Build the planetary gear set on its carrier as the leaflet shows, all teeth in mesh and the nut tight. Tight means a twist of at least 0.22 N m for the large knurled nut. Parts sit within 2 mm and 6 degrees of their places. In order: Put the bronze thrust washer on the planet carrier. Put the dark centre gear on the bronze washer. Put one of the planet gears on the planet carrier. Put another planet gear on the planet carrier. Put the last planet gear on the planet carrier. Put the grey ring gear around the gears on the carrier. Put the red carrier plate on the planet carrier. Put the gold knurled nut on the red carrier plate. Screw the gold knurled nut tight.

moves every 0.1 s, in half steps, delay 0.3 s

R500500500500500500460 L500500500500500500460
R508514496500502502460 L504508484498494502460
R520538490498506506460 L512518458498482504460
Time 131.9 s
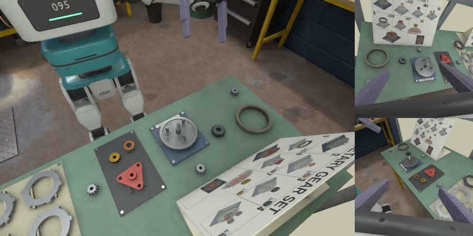C553 R388564328579561502485523404128e287577348 L518576382506567426417462459128e519587482

R532558480498510510500 L518526434494474506460
R540568470496514514460 L522528422488470506460
R546572460496516516460 L524524418480472506465
R550570452496518516463 L520516420472476506500
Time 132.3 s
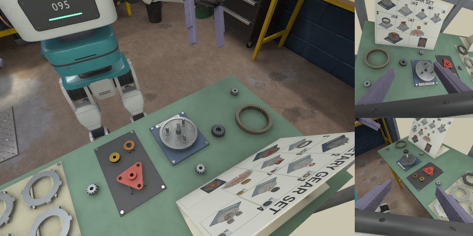C553 R391570327577564500482522404103e288578348 L520578376511566426422460452090e520584482

R550568448496518516500 L512504426468482506500
R548566446494516514500 L502492432464490506500
R548566444494516514500 L492480438462498506500
R550566446496516514500 L484472446462506506500
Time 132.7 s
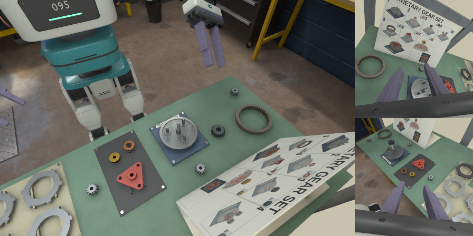C553 R402586318568573489468516407048e296581341 L524583358523555420435448445053e523573482

R552568448496514512500 L476464456464512506500e500492498
R550570450496512510500 L470460462466516506500e500486498
R550570454496510510500 L462458470468520506500e500496498
R550572458496510510500e532516492 L456458476472522506500e500512498
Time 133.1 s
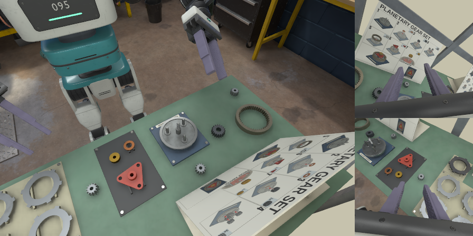C553 R413600306558579480456509411048e310586334 L522579346521533408438432461053e524567481

R550572462498510508500e556522494 L454460484474526506500
R548572464498510508500e562534500 L448458488476528504500
R544568470498508506500 L446468494480530502500
R536558476498506504500 L442466500482532500500
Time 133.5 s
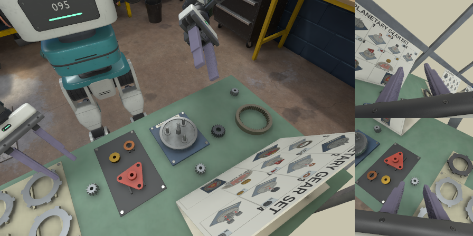C553 R424616296550583474449504414048e322590331 L514569339505511401437423488053e524566480

R522538486498504504500 L444474506486532500500
R508516494 L450480510488530498500
L450486512490530498500
L446496514494534496500
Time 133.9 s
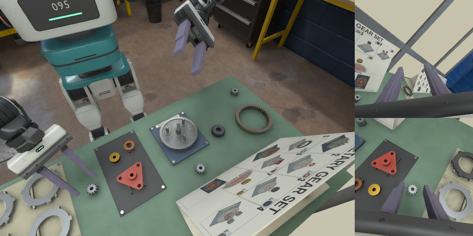C553 R433630291544585471445501416048e334596331 L501562339482497402439422514053e524568480

L444506516498536492500
L448520516504534490500
L452534516508534490500
L456546510512532488500
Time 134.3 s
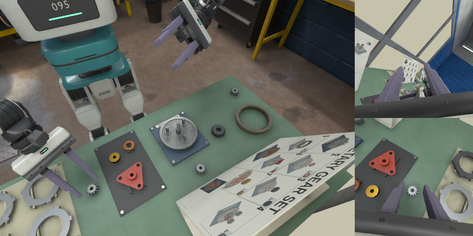C553 R433631290544585471445500417048e335596331 L489560342458492410443425534053e525567478

L460556504516528486500
L462566498522526484500
L464572490526522484500
L466574484528518484500
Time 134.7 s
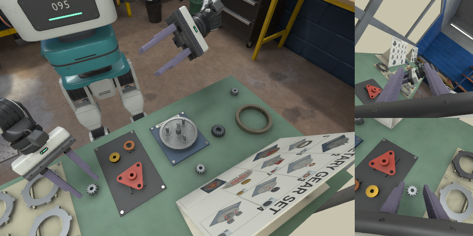C553 R433631290544585471445500417048e335596331 L480566344439500421446427542053e526572472

L466574482530516484500
L464572478530512484500
L462570476530510482500
L460566476530510480500
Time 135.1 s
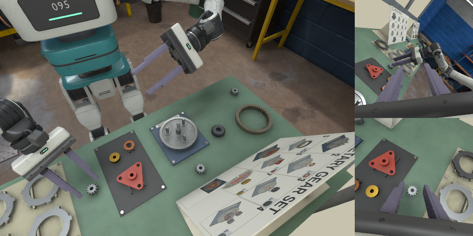C553 R433631290544585471445500417048e335596331 L471584342426524437444426537053e528577461

L460562478530508478500
L462558480528504478500
L464554480526504476500
L468552482524502472500
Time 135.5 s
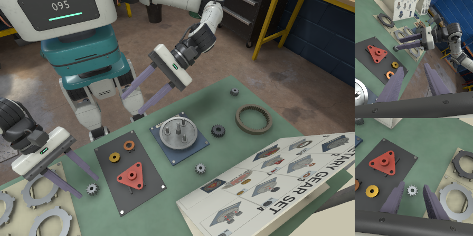C553 R433631290544585471445500417048e335596331 L462599337427548452436427525053e527579444

L472548484522500470500
L476544486520498470500
L480542486518498468500e474468434
L488540486514496466500
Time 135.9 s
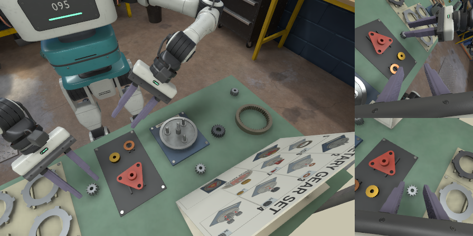C553 R433631290544585471445500417048e335596331 L454612332437570465423437513053e524576427

L492536488512494466500
L498532490508494466500
L504530490506492464500
L508528490504492464500
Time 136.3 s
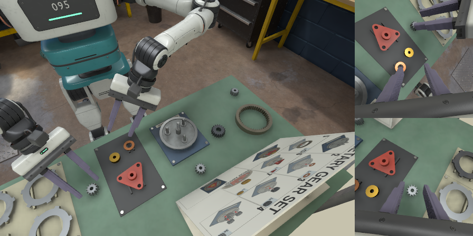C553 R433631290544585471445500417048e335596331 L451621329457587474410457504053e518570413

L512524488502492466500
L516520488500490466500
L516516490500490470500
L510508496500494482500
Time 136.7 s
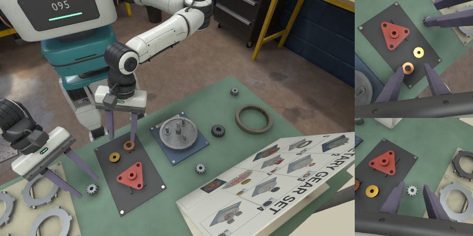C553 R433631290544585471445500417048e335596331 L452628327484596476402482497053e511565402

hold
hold
hold
R500500500 L498520500
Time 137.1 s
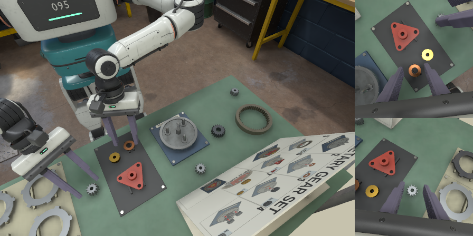C553 R433631290544585471445500417048e335596331 L455630325502597476400500491053e505562395

L498538500
L500540500
L500530500
L500516500
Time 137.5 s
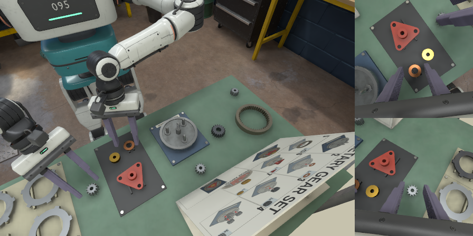C553 R433631290544585471445500417048e335596331 L454633325502597476400500491053e505562395

L500506500
hold
hold
L500500500500500500460
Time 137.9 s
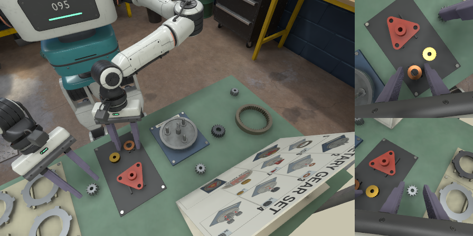C553 R433631290544585471445500417048e335596331 L454639325502597476400500491053e505566395

L500500500500500500460
L500500500500500500460
hold
L500500500500500500461
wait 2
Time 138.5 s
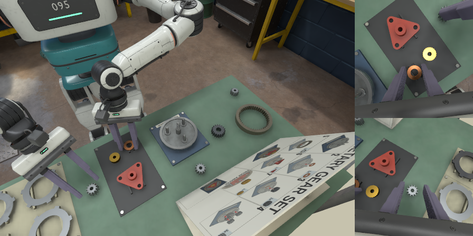C553 R433631290544585471445500417048e335596331 L455639325502597476400500491037e505566395

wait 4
L516480504500496500500
L536460508500490500500
L556450514500482500500
L568450518500476500500
L576450520500474500500
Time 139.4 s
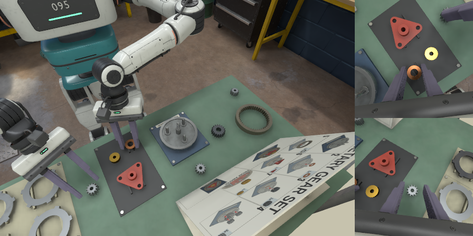C553 R433631290544585471445500417048e335596331 L457636326503597476401500489037e506565396

L582452520502472500500e532470544
L584456522502472500500
L584460522502472500500
L580468522500474498500
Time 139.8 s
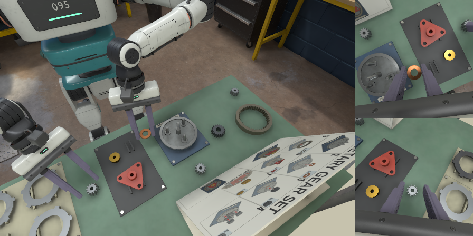C553 R433631290544585471445500417048e335596331 L473625330507597476404500471037e513560404

L574480520500476498500
L556498514500484500500
L536512508500490500500
L518512504
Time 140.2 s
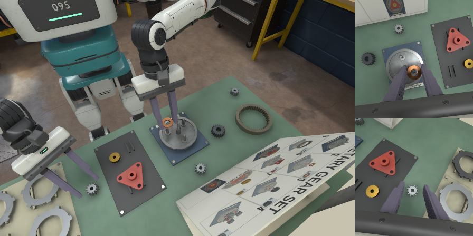C553 R433631290544585471445500417048e335596331 L491617335512597478412500452037e519555414

hold
hold
hold
L498516498
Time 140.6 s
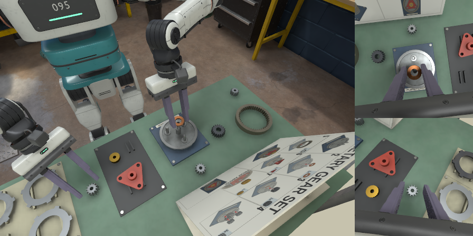C553 R433631290544585471445500417048e335596331 L498618336513597479416500446037e521556418

L498532498
L498538498
L500536500
L500528500
L500520500
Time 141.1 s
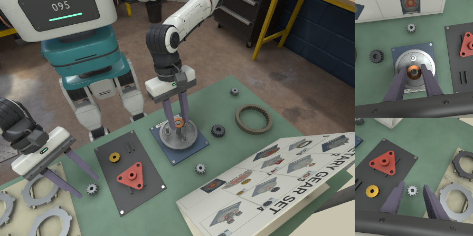C553 R433631290544585471445500417048e335596331 L497622336513597479416500446037e521558418

L500516500
L500518500
L500520500
L500518500
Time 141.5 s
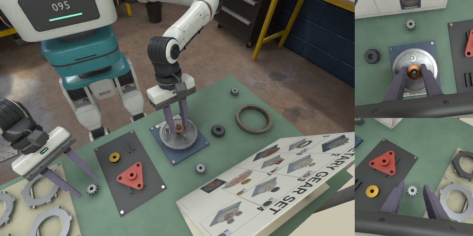C553 R433631290544585471445500417048e335596331 L497628336513597479416500446037e521561418

L500516500
L500514500
L500510500
hold
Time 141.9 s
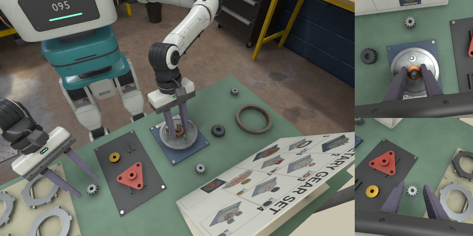C553 R433631290544585471445500417048e335596331 L497632336513597479416500446037e521562417

hold
L500500500500500500510
L500500500500500500508
hold
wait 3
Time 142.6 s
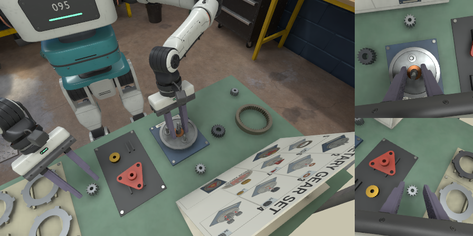C553 R433631290544585471445500417048e335596331 L497634336513597479416500446037e521563417

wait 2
L502474500500500500519
L506448502e502470506
L526438504496496496500
L552440506490492492500
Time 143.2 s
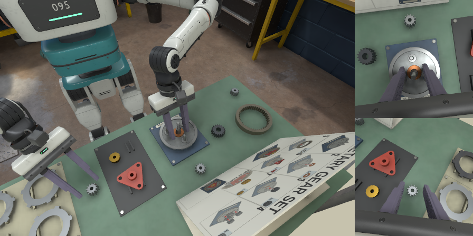C553 R433631290544585471445500417048e335596331 L497634336513597479416500446045e521563417

L574454508488490490500
L588474512488488490500
L592494512488488490500
L592510512486490490500
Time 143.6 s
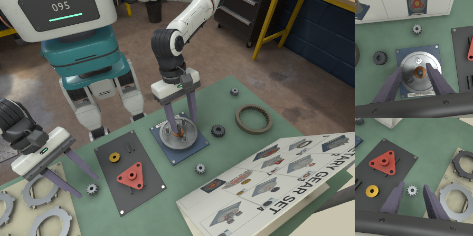C553 R433631290544585471445500417048e335596331 L503622337517596476417500444064e523558422

L580530512488490490500
L564542510490490490500
L542546504492492492500
L520542502494496496500
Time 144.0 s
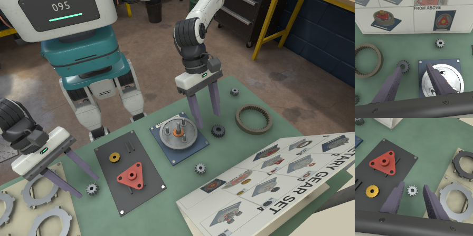C553 R433631290544585471445500417048e335596331 L523620339526591469423500437064e527559433

L506524500
L502508500
hold
hold
